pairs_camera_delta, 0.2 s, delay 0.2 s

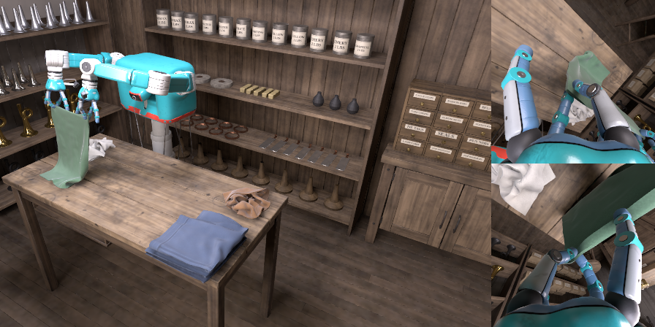R -888 -272 1694, -14 93 34, -47 24 -85, 0, tips 0 0 122, 76 0 122, 0 13 122, -75 0 122. L -692 -206 1576, -20 94 28, -57 12 -81, 0, tips 0 8 125, 76 0 122, 0 -5 128, -76 0 122. Base. Camera 1774, 3 -86 -50

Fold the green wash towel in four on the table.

R: position x=+2 y=-3 z=-1 rotation rx=+0.0 ry=+0.1 rz=+0.1 thumb thumb_x=+0 thumb_y=+23 thumb_z=-19 index index_x=+1 index_y=+0 index_z=-1 middle middle_x=+0 middle_y=-33 middle_z=-26 ring ring_x=+0 ring_y=+0 ring_z=+0 | L: position x=+4 y=-2 z=-1 rotation rx=-0.1 ry=+0.0 rz=-0.1 thumb thumb_x=+0 thumb_y=-32 thumb_z=-25 middle middle_x=+0 middle_y=+46 middle_z=-41 ring ring_x=+0 ring_y=+0 ring_z=+0 | base forward=+0 left=+0 turn_left=+0.0
